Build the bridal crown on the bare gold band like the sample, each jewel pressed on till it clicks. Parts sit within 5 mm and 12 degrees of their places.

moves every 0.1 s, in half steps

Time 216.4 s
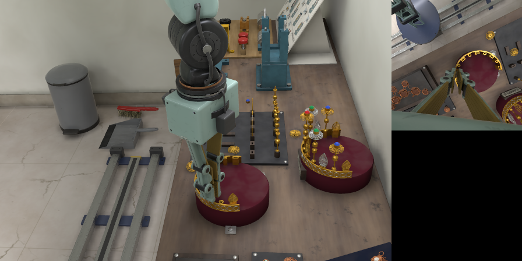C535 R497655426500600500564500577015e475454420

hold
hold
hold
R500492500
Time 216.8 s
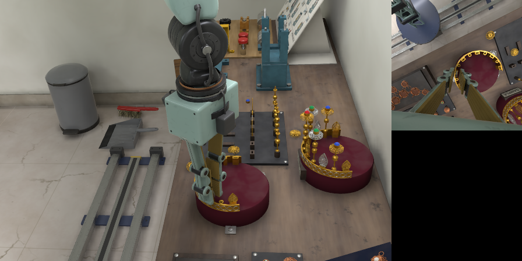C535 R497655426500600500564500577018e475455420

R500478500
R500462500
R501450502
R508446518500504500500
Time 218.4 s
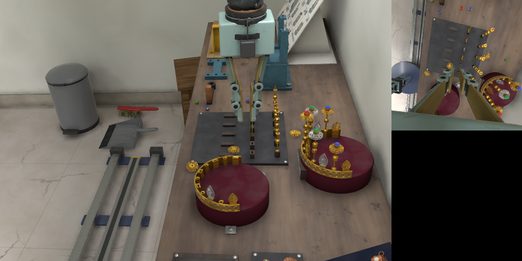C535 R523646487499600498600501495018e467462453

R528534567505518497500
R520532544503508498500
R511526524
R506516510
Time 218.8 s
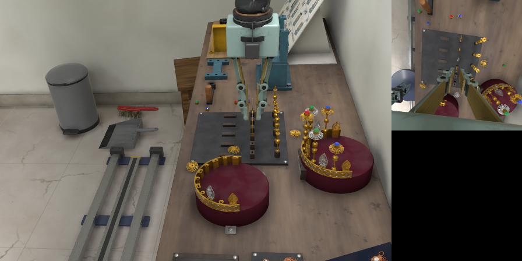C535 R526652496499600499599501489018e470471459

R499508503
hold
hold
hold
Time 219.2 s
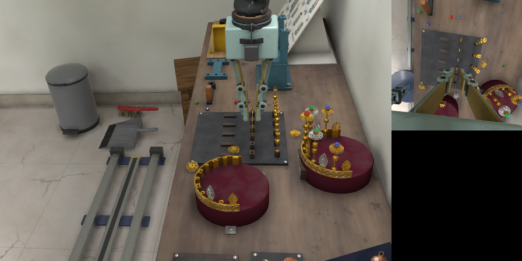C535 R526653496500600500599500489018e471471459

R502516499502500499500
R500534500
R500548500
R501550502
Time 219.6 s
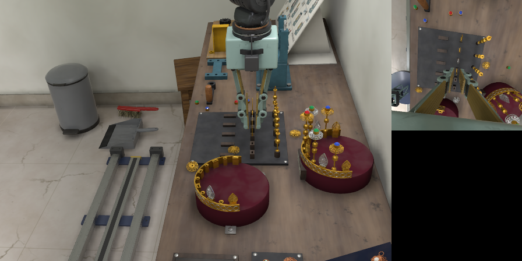C535 R526660496500600500599500489018e473475461

R500540500
R500526500
R500508500
hold
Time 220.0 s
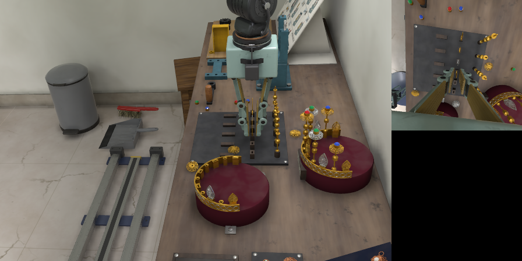C535 R526665496500600500599500489018e475479462

hold
R499500498499500498482
hold
R500500500500500500500
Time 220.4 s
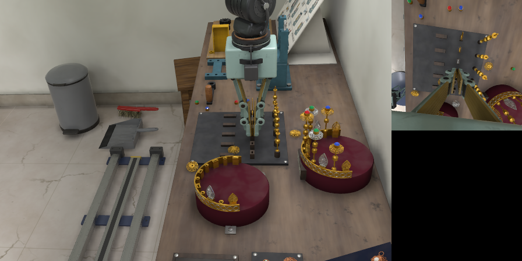C535 R526665496501600500599499489002e475479462

hold
R500500500
hold
R500498500
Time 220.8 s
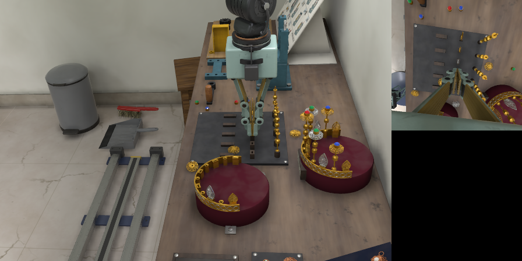C535 R526665496500600500599500489000e475479462

R500484500
R499468498
R493454488
R482448471500498500500
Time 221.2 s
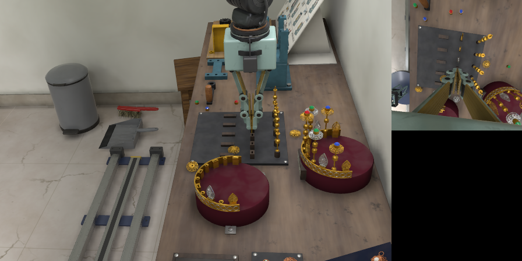C535 R525658494501600500599499489000e473474460

R466452443498492501500
R453458421499488503500
R446468409499484503500
R442476406497482504500
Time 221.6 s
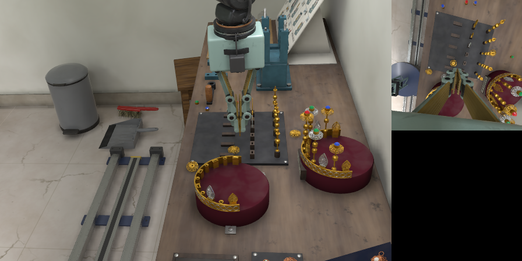C535 R515649477502600502600498499000e468461450

R442482406497482504500
R442486406496482505500
R441490404496480505500
R442494406497482502500
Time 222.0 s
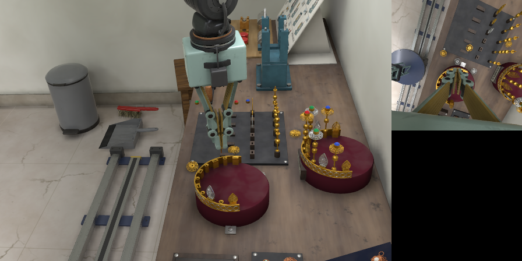C535 R503647457501600502599498513000e465452439

R446498409497484502500
R447500415497488502500
R456506431497492504500
R467510445497494504500
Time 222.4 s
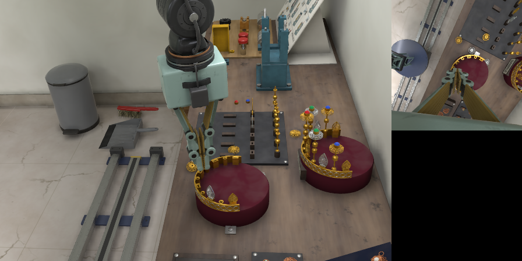C535 R492647440501600502598498521000e465448429

R479514466
R488514484497500502500
R496508493
hold
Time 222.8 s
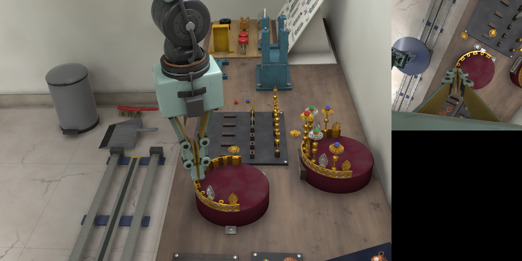C535 R490649437500600500598500522000e467449427

hold
hold
R498508501
R498514501
R500516500
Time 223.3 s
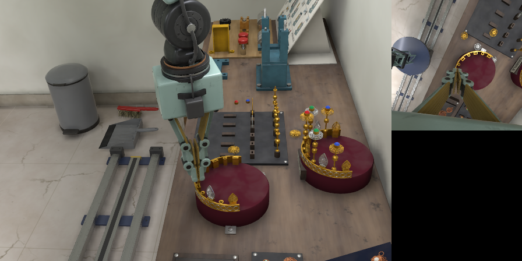C535 R490650437500600500598500522000e468450428

R500516500
R500516500
R500518500
R500514500
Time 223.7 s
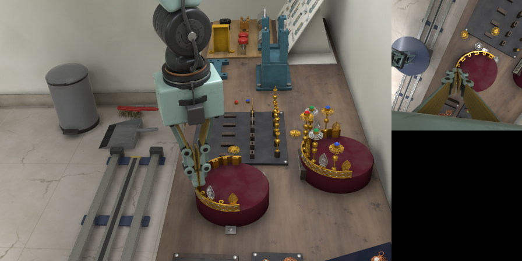C535 R490654437500600500598500522000e470453429

R500510500
R500506500
hold
hold
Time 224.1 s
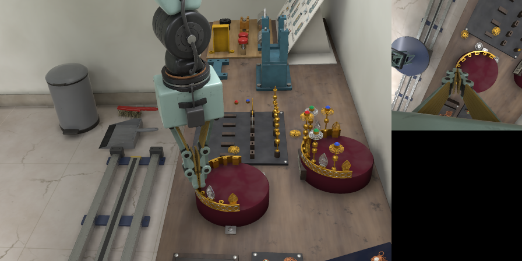C535 R490655437501600500598499522000e471454429

R500504500500500500512
R500504500500500500500
hold
hold
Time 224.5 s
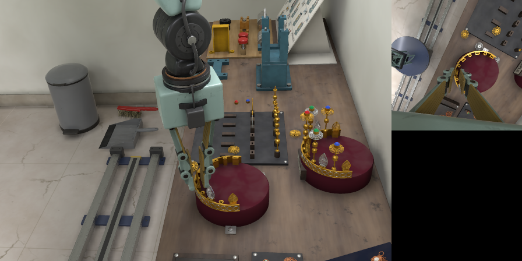C535 R490655437500600500598500522018e471454429

R500492500
R500478500
R500464500
R500452500
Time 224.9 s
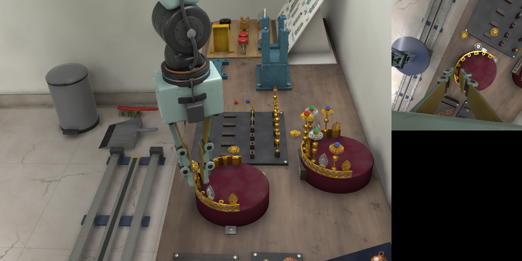C535 R490651437501600500598499522018e468451428

R505448509
R511444524
R521452550498504501500
R535466579498508501500
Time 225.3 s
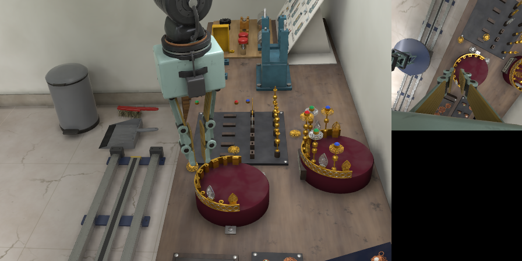C535 R493640442501600500598499521018e459443428

R545480601501510502500
R548492606501510502500
R548500606502512499500
R548508609503514498500
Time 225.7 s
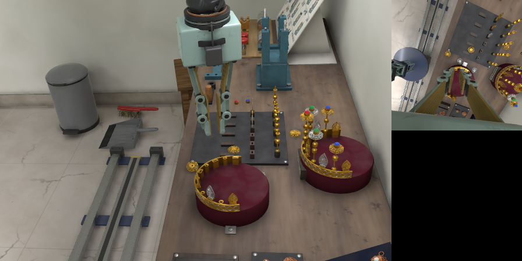C535 R503637463500600499599501513018e458446440

R547510607503514498500
R548512606503514498500
R548516606503514498500
R547520604503514498500
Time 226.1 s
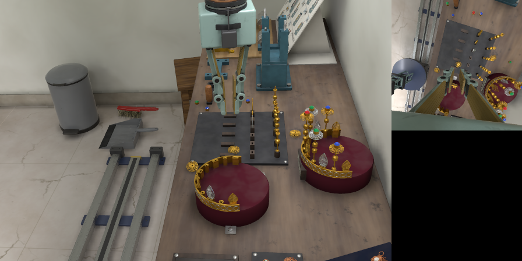C535 R513639486499600498600501502018e460455453

R546524605505514497500
R547526604505512497500
R545528601505510497500
R543532597503510498500
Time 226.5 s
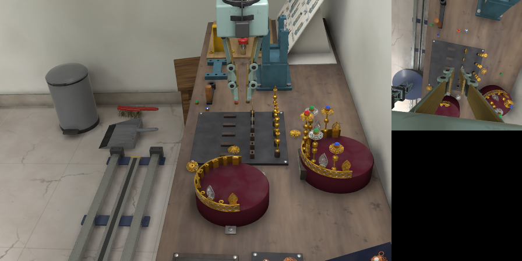C535 R522644508499600498600501493018e464468465

R538536584504508495500
R531536567504504495500
R520530544
R512526525
